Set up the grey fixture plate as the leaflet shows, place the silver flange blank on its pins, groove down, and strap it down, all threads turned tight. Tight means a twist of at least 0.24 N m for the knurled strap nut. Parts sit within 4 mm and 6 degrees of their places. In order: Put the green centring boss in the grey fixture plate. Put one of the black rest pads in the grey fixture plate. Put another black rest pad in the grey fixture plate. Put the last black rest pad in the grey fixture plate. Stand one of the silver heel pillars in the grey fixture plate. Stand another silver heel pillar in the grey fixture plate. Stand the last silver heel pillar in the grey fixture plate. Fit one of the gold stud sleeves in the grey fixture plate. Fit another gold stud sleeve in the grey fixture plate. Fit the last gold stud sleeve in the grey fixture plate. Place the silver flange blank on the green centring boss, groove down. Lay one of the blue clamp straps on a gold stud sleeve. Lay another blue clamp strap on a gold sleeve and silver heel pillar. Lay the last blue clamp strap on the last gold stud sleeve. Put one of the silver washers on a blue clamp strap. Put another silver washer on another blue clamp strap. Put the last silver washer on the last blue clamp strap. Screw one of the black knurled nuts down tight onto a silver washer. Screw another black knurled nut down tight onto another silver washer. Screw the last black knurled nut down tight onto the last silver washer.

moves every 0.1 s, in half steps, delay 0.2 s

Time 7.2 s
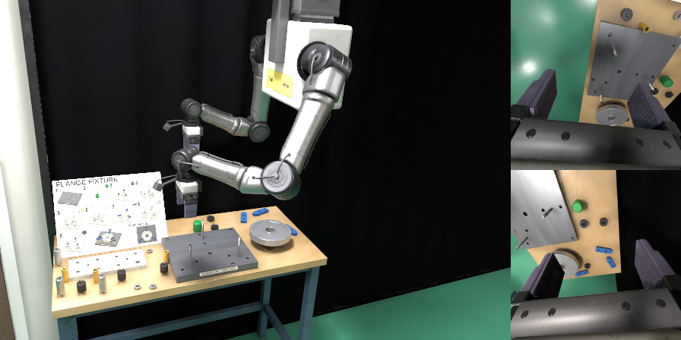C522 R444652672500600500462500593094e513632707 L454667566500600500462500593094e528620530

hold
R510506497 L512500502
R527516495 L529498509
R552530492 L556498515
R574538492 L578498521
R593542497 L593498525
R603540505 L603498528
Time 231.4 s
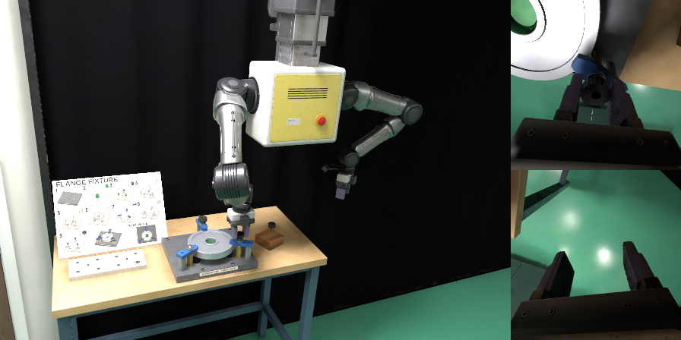C522 R615698682500600500546500589066e675599698 L500711602500600500592500539035e492624532

L499502502500618500500
L497502501500620500500
L497502501500620500500
L497502501500620500500
L497502501500620500500
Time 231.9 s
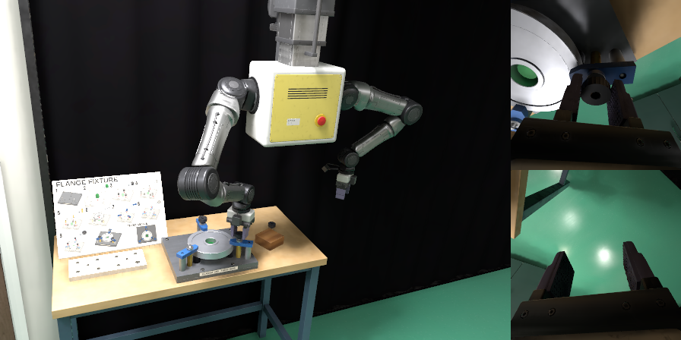C522 R615698682500600500546500589066e675599698 L500711602500600500588500452035e467629537

L497502501500620500500
L497500501500618500500
L497500501500610500500
L497500501500572500500
hold
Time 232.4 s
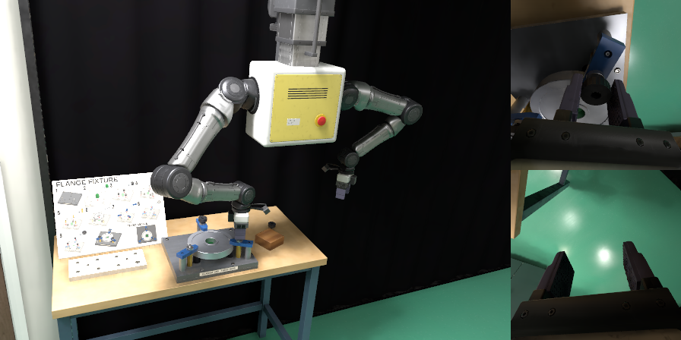C522 R615698682500600500546500589066e675599698 L500711602500600500499500400035e444635551

hold
hold
L497502501500500500510
L497502501500500500503
L497502501500482500500
L500500500500448500500
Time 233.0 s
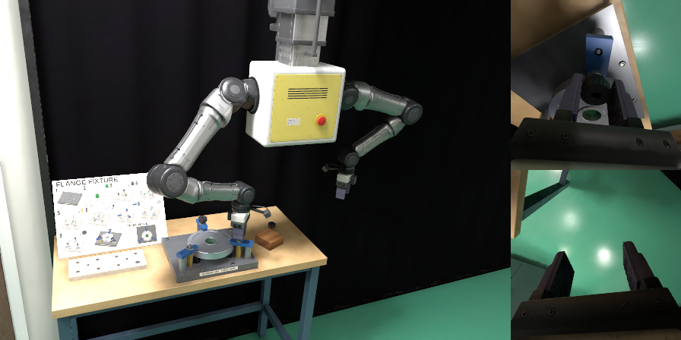C522 R615698682500600500546500589066e675599698 L500711602500600500477500403035e440636555

L515500495500444500500
L536500490500470500500
L539500500500492500500
L523500513
L483500517
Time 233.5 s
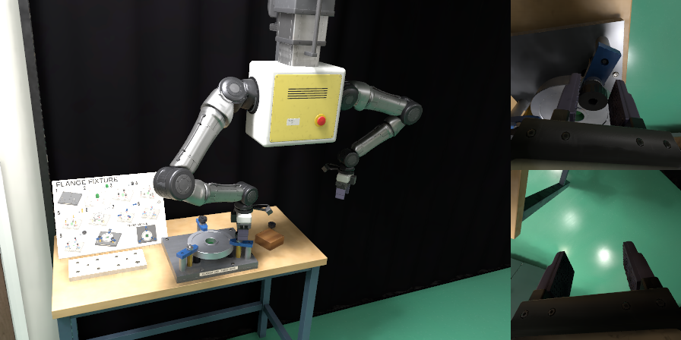C522 R615698682500600500546500589066e675599698 L504711602500600500508500400038e446636550

L432500510
L418500496502500501500
L449500487
L512500485
L570500490
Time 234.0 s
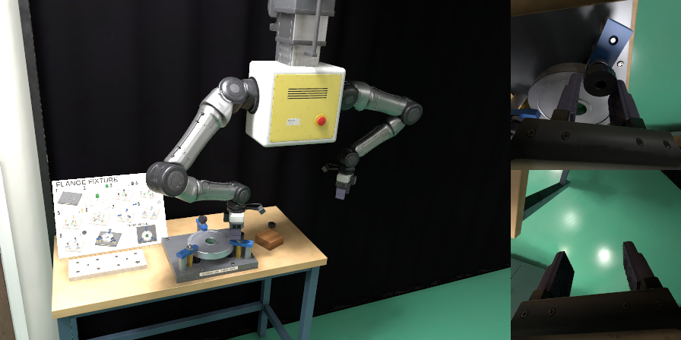C522 R615698682500600500546500589066e675599698 L495711602500600500509500400038e440634552

L580500505
L547500516
L487500517
L430500510
L418500496
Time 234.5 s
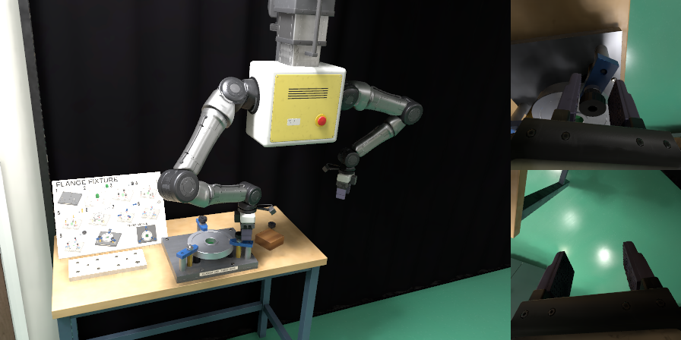C522 R615698682500600500546500589066e675599698 L506712603501600500509500400038e449638550

L449500487
L512500485
L569502492
L580500505
L548500514
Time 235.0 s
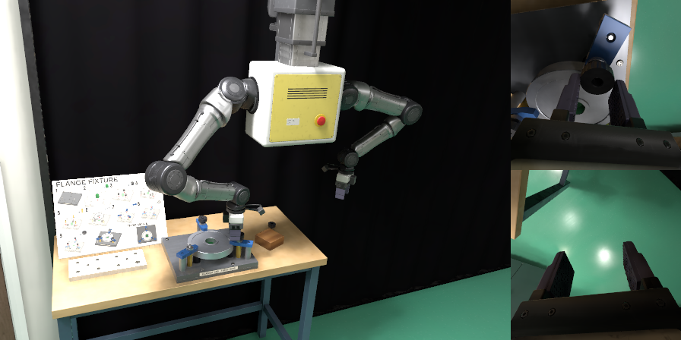C522 R615698682500600500546500589066e675599698 L497712602500600501509501400039e440633551

L487500517
L430500510
L420500497
L452500486
L512500485
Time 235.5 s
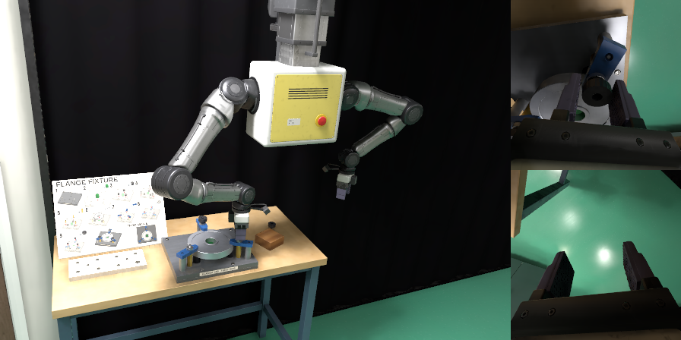C522 R615698682500600500546500589066e675599698 L498712603501600499509499400039e444636551

L567502491
L580500505e573536487
L547500516
L487500517
L428502509
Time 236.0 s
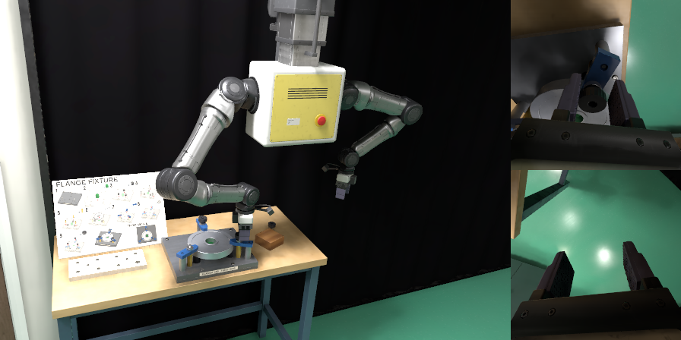C522 R615698682500600500546500589066e675599698 L506712602501600500509500400038e448637550

L420500497
L451500488
L512500485
L570500490
L580500505
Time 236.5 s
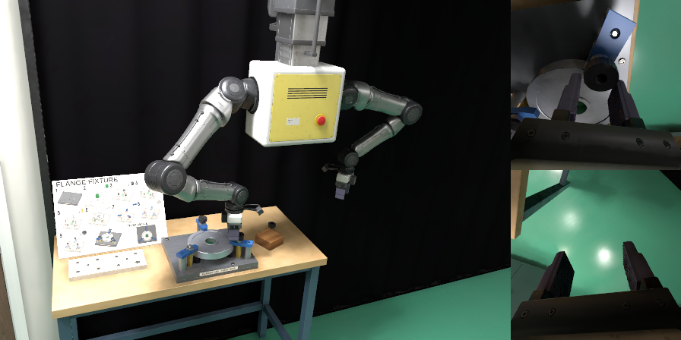C522 R615698682500600500546500589066e675599698 L494712601500600500509500400038e440632551

L548500514
L487500517
L430500510
L418500496
L449500487
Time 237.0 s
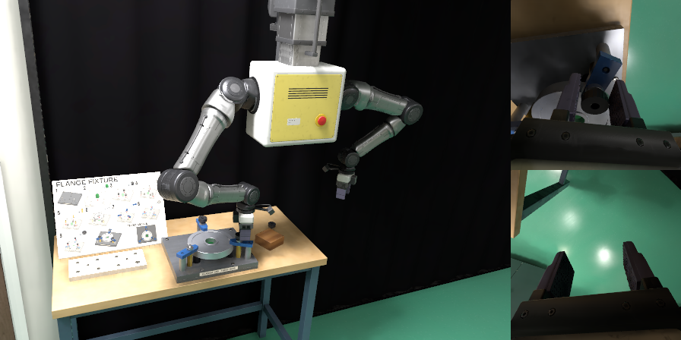C522 R615698682500600500545500589066e675599698 L503712603501600499509499400039e449638550

L512500485
L570502490
L580502505
L547500516
L487500517
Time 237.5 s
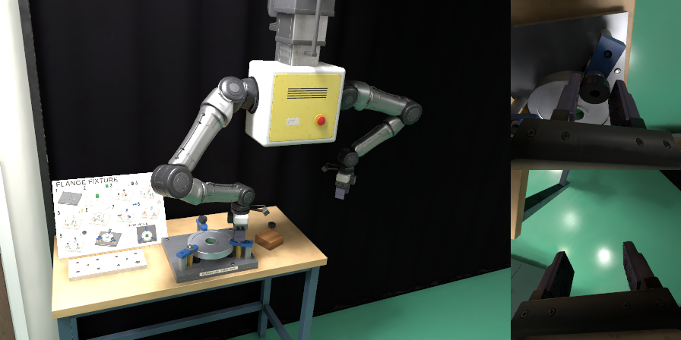C522 R615698683500600500546500589066e675599698 L503712602500600501509501400038e445635550

L431500508
L418500496
L447500486
L506502485
L567502491
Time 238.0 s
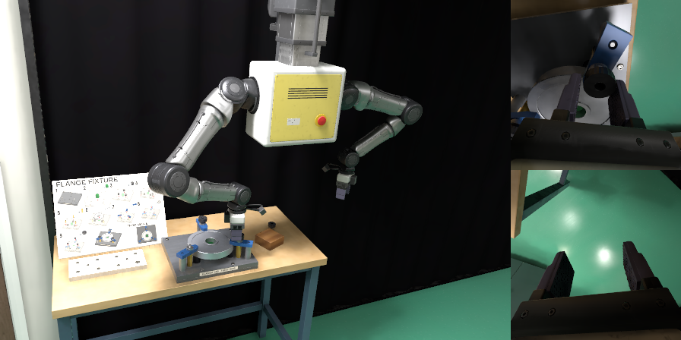C522 R615698682500600500546500589066e675598698 L495712602501600500509500400038e442634551

L584500504
L556500517
L492500516
L430500510
L412500496
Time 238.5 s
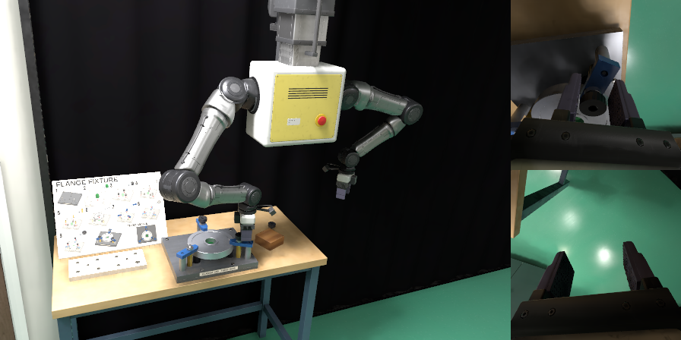C522 R615698682500600500546500589066e675599698 L506713604501600500509500400038e450638550

L441500486
L492500488
L534500500
L541500509
L528500506
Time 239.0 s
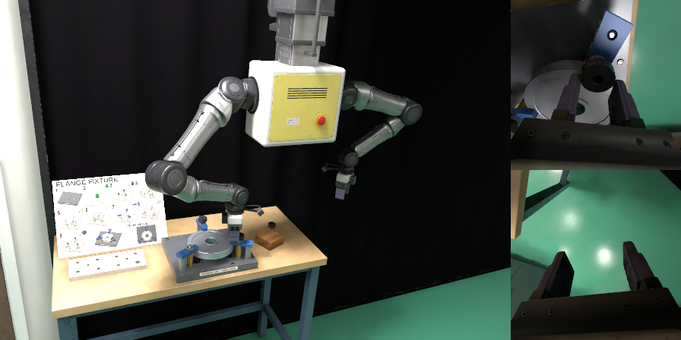C522 R615698682500600500546500589066e675599698 L495713602500600500509500400038e440632551

hold
hold
hold
L500500500500502500492
L500500500500506500500
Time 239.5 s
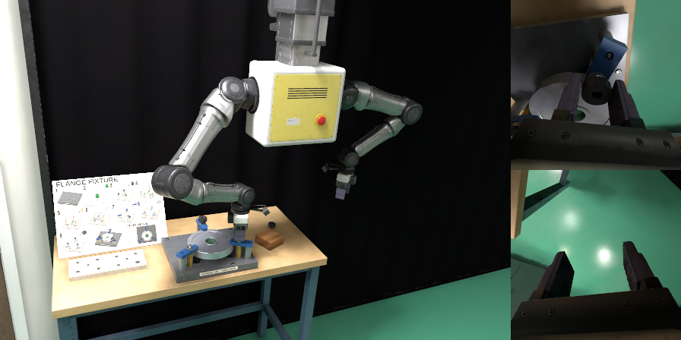C522 R615698682500600500546500589066e675599698 L500713603501600500508500400038e445635550

L500500500500514500500
L500500500500528500500
L499500502500564500500
L499500502500600500500e461512541
L497500501500618500493
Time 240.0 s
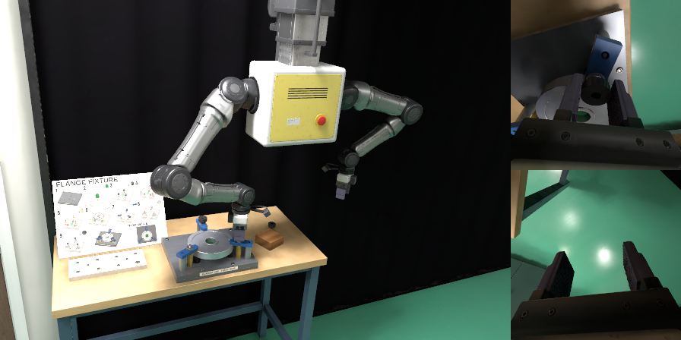C522 R615698682500600500546500589066e675599698 L500713602500600500492500400034e444636552

L499500502500612500500
L500500500500572500504
hold
L501500496498508499500
hold
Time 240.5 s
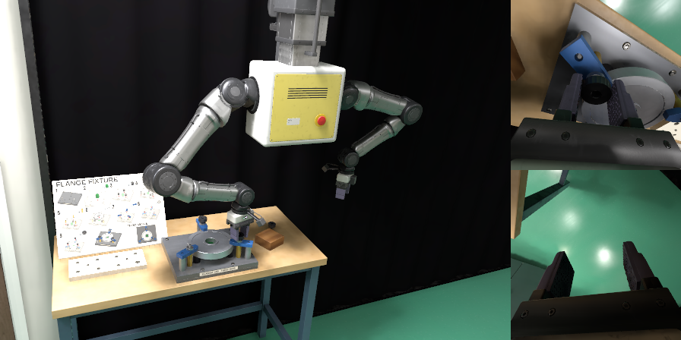C522 R615698682500600500546500589066e675599698 L500713603500600500422500438035e434639562

hold
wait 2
L501500498500524500500
L501500498500542500500
L501500498500532500500
hold
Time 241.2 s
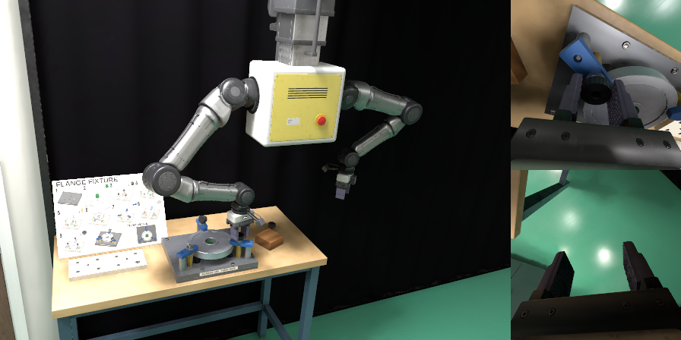C522 R615698682500600500546500589066e675599698 L500713603500600500417500444035e434639564

L498500499500504500500
hold
L498500499500504500500
L498500499500522500500
L498500499500540500500
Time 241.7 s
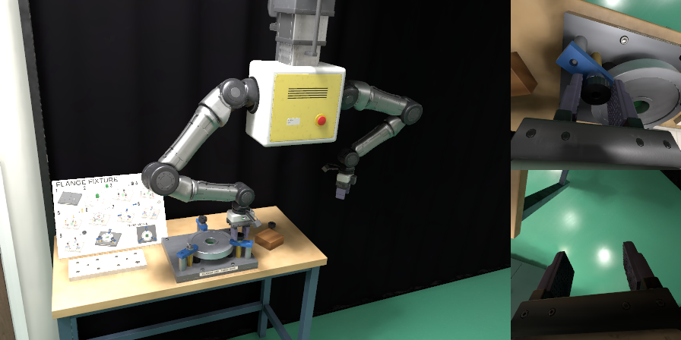C522 R615698682500600500546500589066e675599698 L500713603500600500410500456035e432639565

L498500499500532500500
hold
hold
L499500497500502500515
hold
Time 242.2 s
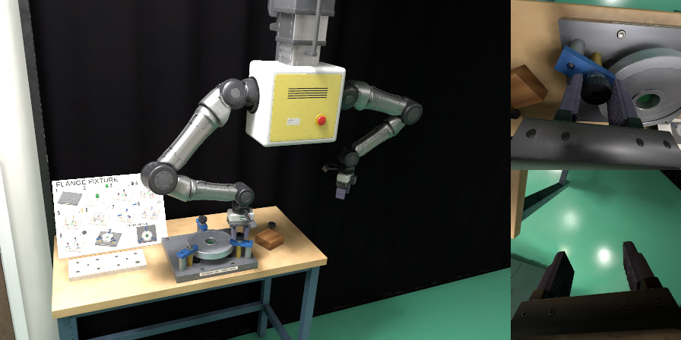C522 R615698682500600500546500589066e675599698 L500713603500600500404500474034e431640568

hold
hold
hold
L500500500500502500500
L501498503
L500478500
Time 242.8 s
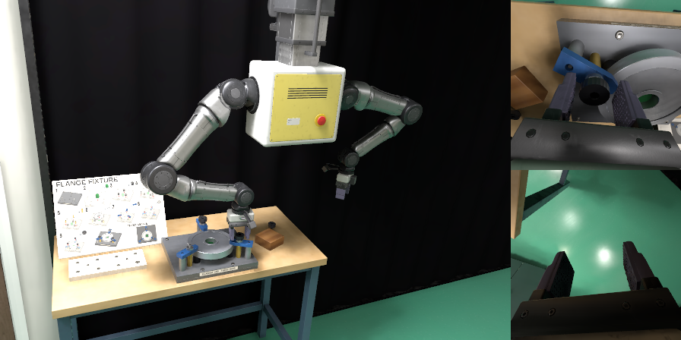C522 R615698682500600500546500589066e675599698 L500713602500600500403500474049e431640568

L501460503500498500500
L509456516500488500500
L519462539500476500500
L534474569500458500500
L544488592500442500500
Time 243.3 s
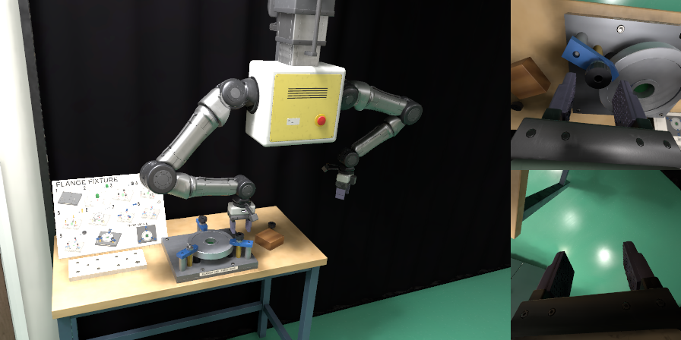C522 R615698682500600500546500589066e675599698 L501705605500600500405500469049e430639567

L554496606500432500500
L555502609500430500500e617576530
L554506611500428500500e626568535
L555508609500430500500
L554514611500430500500
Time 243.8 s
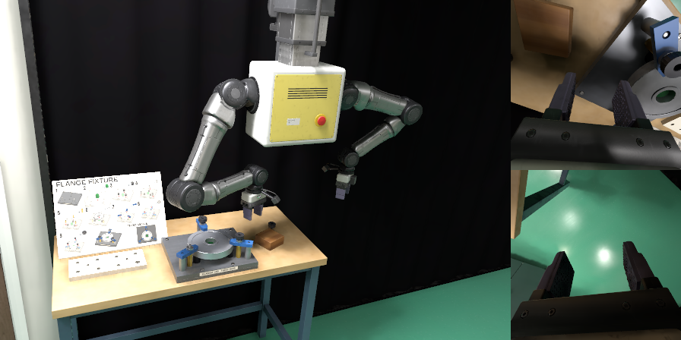C522 R615698682500600500546500589066e675599698 L514703631501600500437500423049e452656572

L554520611499430502500
L553528608501430503500
L552536605502432501500
L548552598502436501500
L543566589502444501500
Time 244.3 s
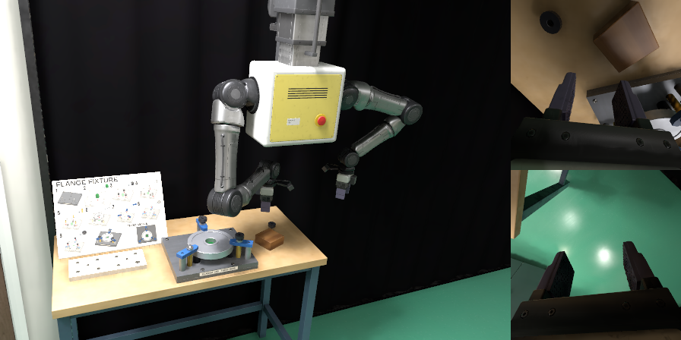C522 R615698682500600500546500589066e675599698 L529708660500600500498500400049e485668588

L532580568502458501500
L520586544502472501500
L507574520502486501500
L502552505
L498526499501500498500
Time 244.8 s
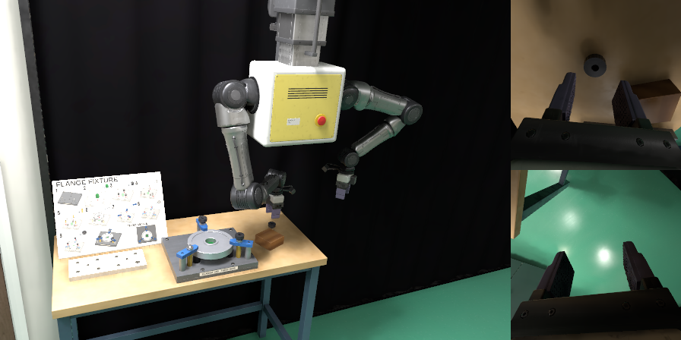C522 R615698682500600500546500589066e675599698 L538728679500600499538500407049e505669604

L498508499
hold
hold
L501518498502500501500
L499534497
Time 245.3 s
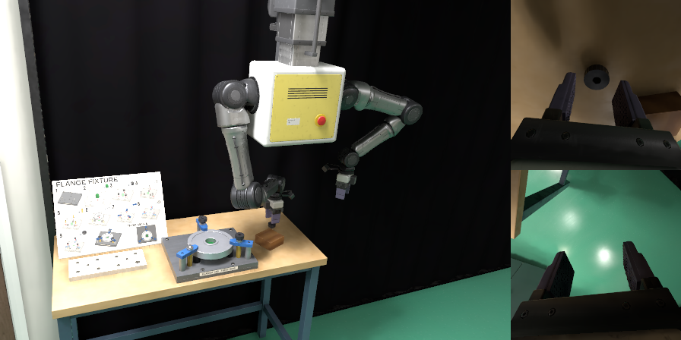C522 R615698682500600500546500589066e675599698 L538733679500600500539499408049e505669606

L498536499
L499526502
L500514500
L500504500
hold
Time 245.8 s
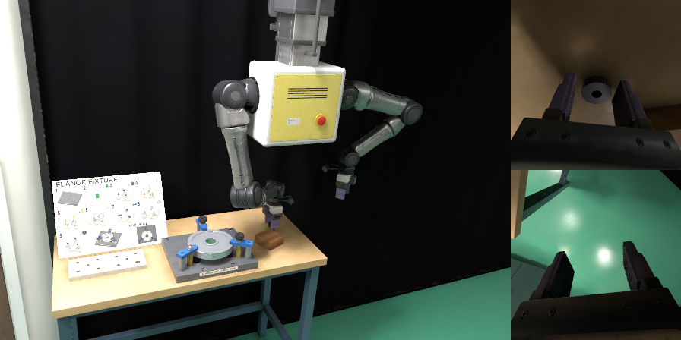C522 R615698682500600500546500589066e675599698 L538740679500600500539500408049e504669608

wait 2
L500500500500500500460
L500500500500500500460
L500500500500500500460
hold
L500500500500500500460
hold
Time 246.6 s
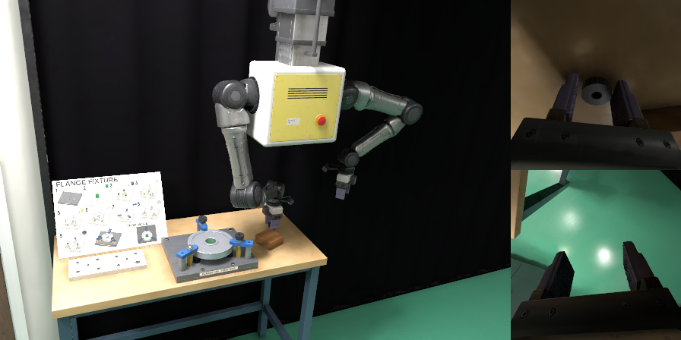C522 R615698682500600500546500589066e675599698 L538740679500600500539500408040e504669608

hold
L500498500
L500492500
L500476500e508498490
L497458497500498500500
L490432488500494500500
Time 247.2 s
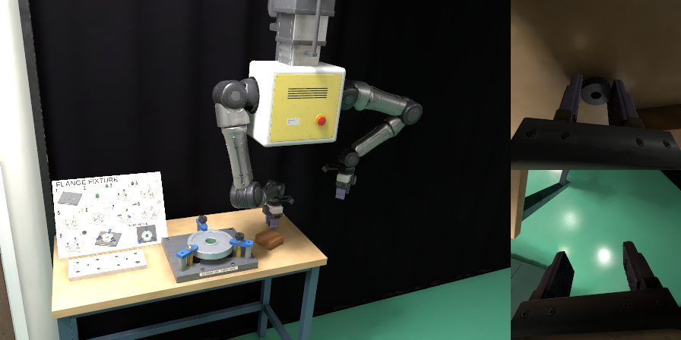C522 R615698682500600500546500589066e675599698 L537739679500600500539500408035e504669608

L476412474499488502500
L456410459499480502500
L440418449498472499500
L423430443498466499500
L411444441499464502500
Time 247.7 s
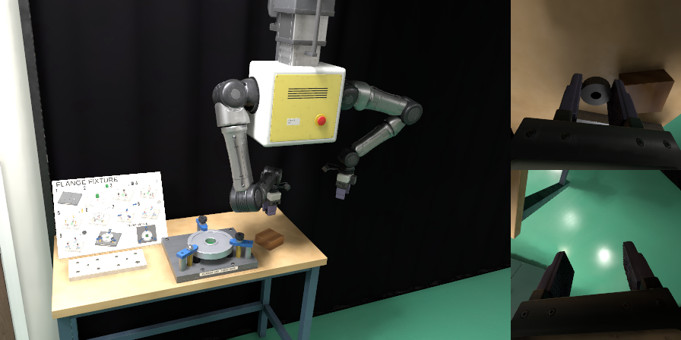C522 R615698682500600500546500589066e675599698 L531718672500600501549501413035e504668597

L402456441499462502500e481478426
L399464444500460500500e483476432
L397472446500460500500e479478436
L392476446499460502500e477478442
L392480446499460502500e479476447
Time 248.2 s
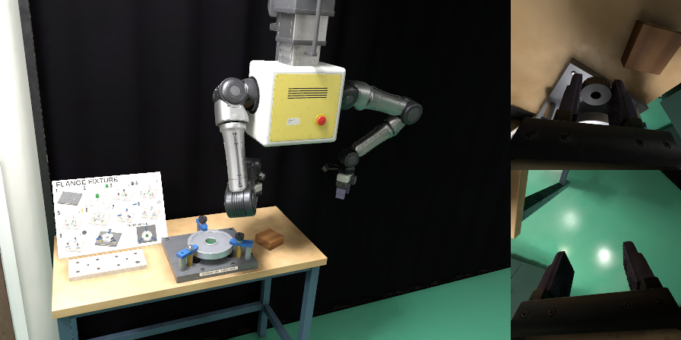C522 R615698682500600500546500589066e675598698 L506705657501600501576500435035e499663577

L393484444500460500500e481474450
L397488439500460500500e484472451
L399490434499458502500e489468451
L404492427499458502500e497464452
L411492419500458500500
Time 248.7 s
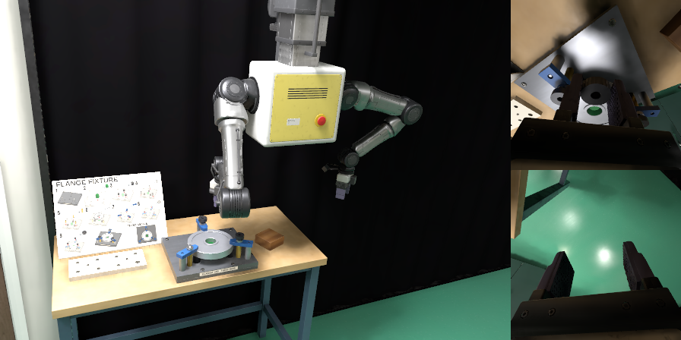C522 R615698682500600500546500589066e675599698 L478700642500600501594500467035e494656563

L427496412500460500500
L441498409499460502500
L455500399499462502500
L465500390500462500500e546438451
L480504383498464499500
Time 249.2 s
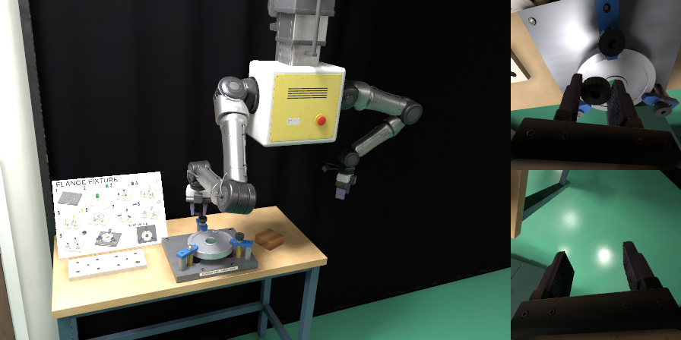C522 R615698682500600500546500589066e675599698 L457699619500600501600500505035e495645549

L493508384499466502500e575438473
L504512394499472502500e592460501
L510516412500478500500e588482521
L510522446500488500500e554496521
L504524474e521502512
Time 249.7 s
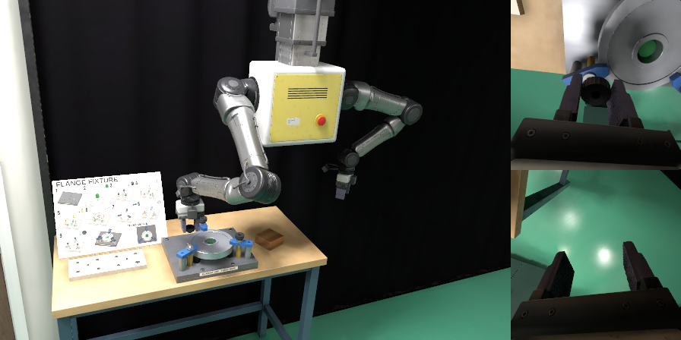C522 R615698682500600500546500589066e675599698 L454701589500600501594500535035e513630540

L501516492498498499500e504504506
hold
hold
hold
L499510502
L499520502501500503500
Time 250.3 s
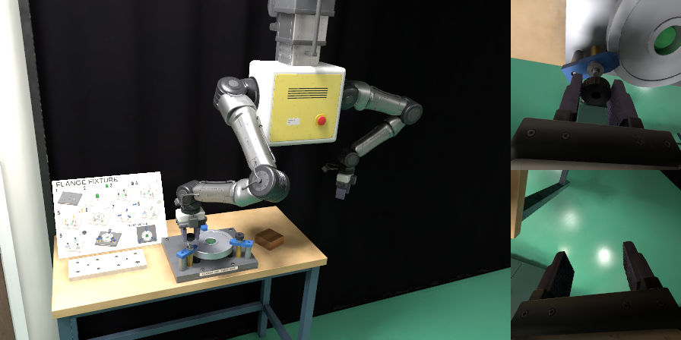C522 R615698682500600500546500589066e675599698 L455705583500600500592500539035e520629543

L499522502
L499518502500500500500
L499514502
L500512500
hold
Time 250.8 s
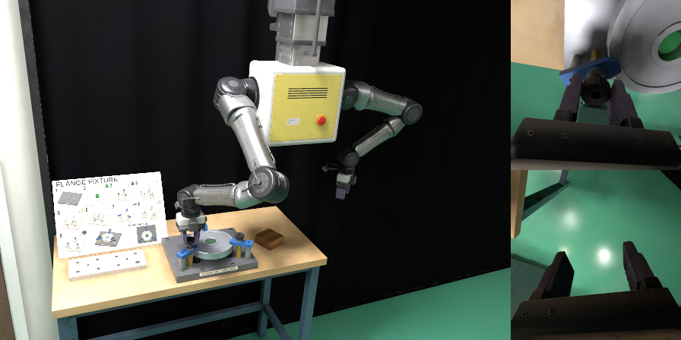C522 R615698682500600500546500589066e675599698 L455709584499600501592500539035e519631544

hold
hold
hold
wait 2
L500500500500550500500e484490485
L500500500500598500500e483490483
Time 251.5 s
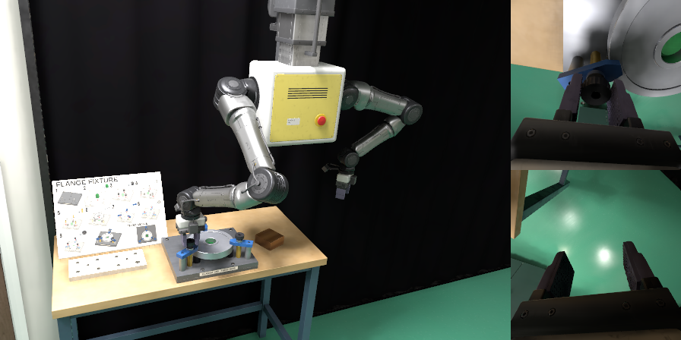C522 R615698682500600500546500589066e675599698 L455711584500600500592500539035e519632545

L500500500500616500500e490496492
L499500502500618500500e498502499
L499500502500618500500e502504505
L499500502500618500500e501502503
L499500502500620500500e496498499
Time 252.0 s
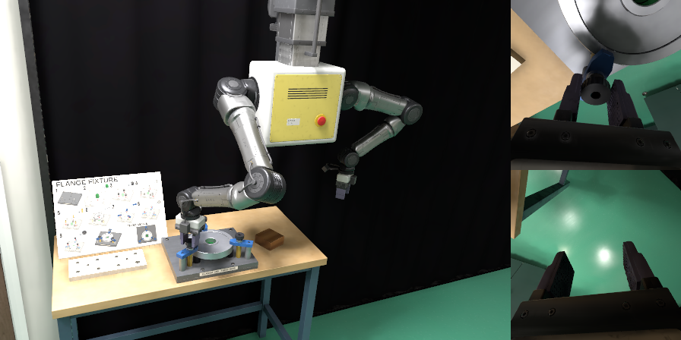C522 R615698682500600500546500589066e675599698 L455711584500600501588500452035e517630542

L499500502500618500500e488494491
L497500501500618500500e456474464
L499500502500610500500
L499500502500570500500e442468461
L499500502500526500500
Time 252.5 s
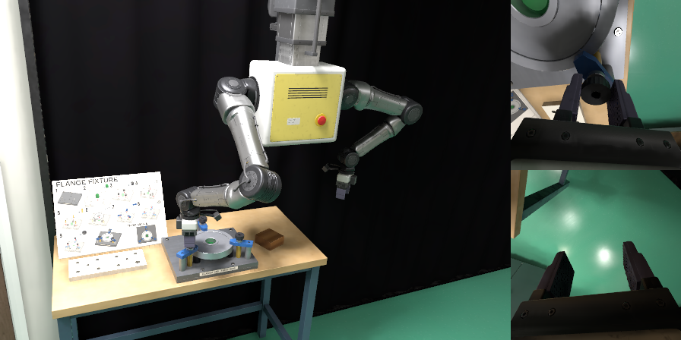C522 R615698682500600500546500589066e675598698 L455711584501600500498500400035e513628539

hold
hold
L499500502500500500510
L499500502500500500503
L499500502500490500500
L500500500500454500500e543524527
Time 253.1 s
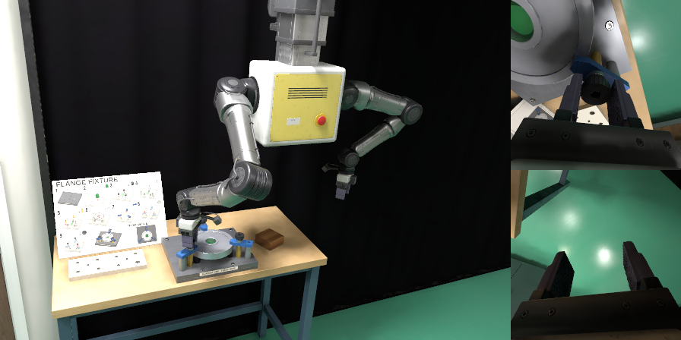C522 R615698682500600500546500589066e675598698 L455711584501600500476500403035e505624534

L501500498500414500500
L502502501500396500500e583550568
L500500500499394502500
L500500500500392500500e558540567
L501500498500392500500e531524542
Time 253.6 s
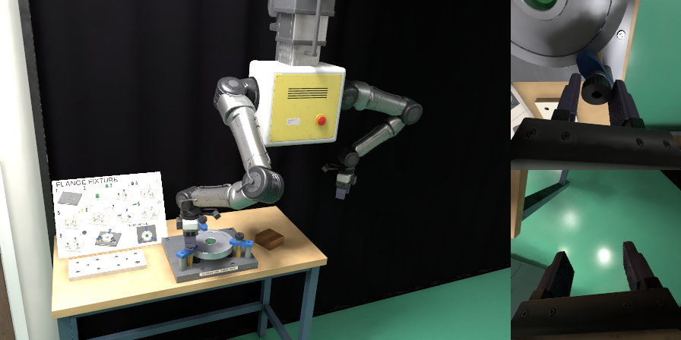C522 R615698682500600500546500589066e675599698 L455711584501600501528501404038e517631543

L500502500498394499500e511510515
L500500500498394499500e500502500
L500500500500394500500e502500501
L500500500500392500500e499498497
L500500500500392500500e500500500
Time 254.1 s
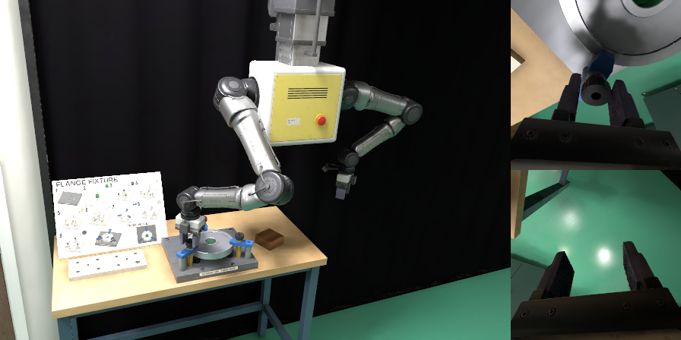C522 R615698682500600500546500589066e675599698 L455711584500600500596500472038e525637553

L499500504500400500500e497500497
L493500523500438500500e488510504
L486500537500478500500
L479500526
L481500499
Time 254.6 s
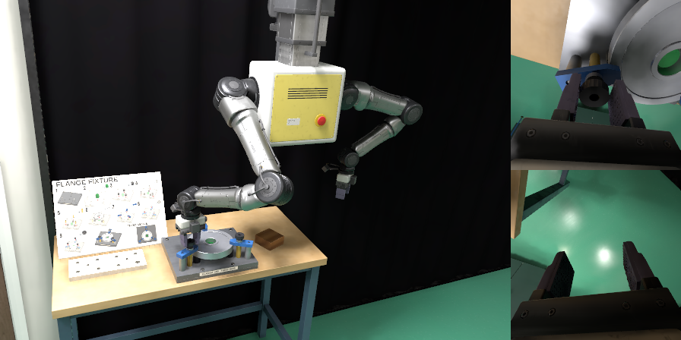C522 R615698682500600500546500589066e675598698 L455711585499600500583501555038e525638553

L509500454
L538500429
L543500444e535452477
L526500488e518480492
L490500543
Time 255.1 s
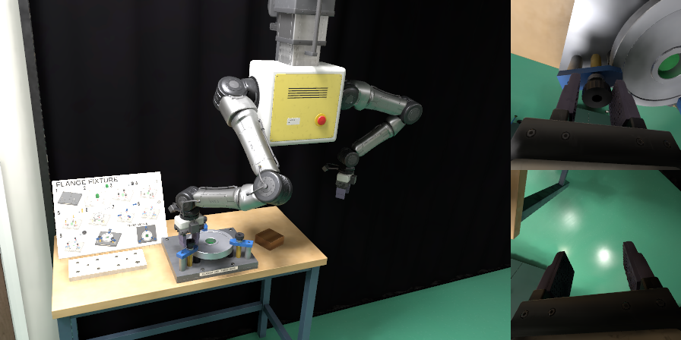C522 R615698683500600500546500589066e675598698 L456711582500600501582499557039e525635551

L462502571
L458502555
L475500510
L511500455
L538500429
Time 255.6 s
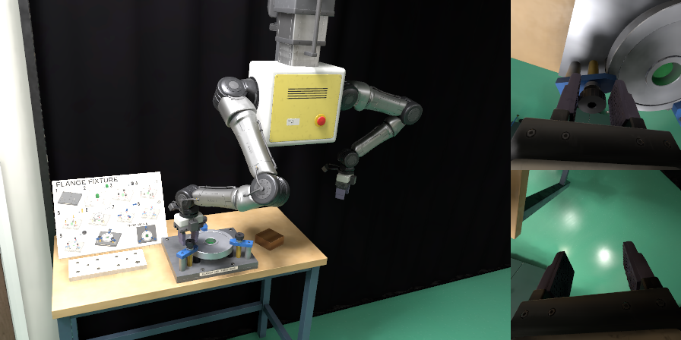C522 R615698682500600500546500589066e675599698 L452711589499600500583500556038e521639552

L542500445
L525500490e531488510
L489500545
L462502571
L459502553
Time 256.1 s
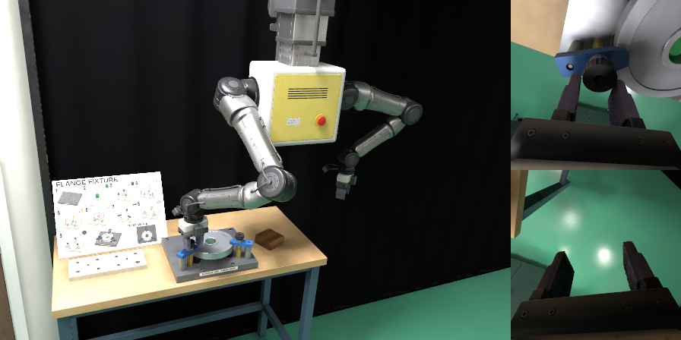C522 R615698682500600500546500589066e675599698 L459711580499600500583500556038e527632550

L475500510
L508500456
L540500430
L543500444
L525500490
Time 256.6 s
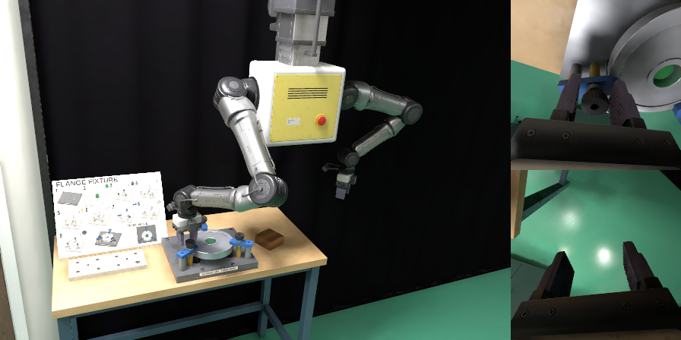C522 R615698683500600500546500589066e675599698 L453712586500600501583499556039e521637551

L489500545e486522510
L462500571
L459500553
L475502510
L511502455
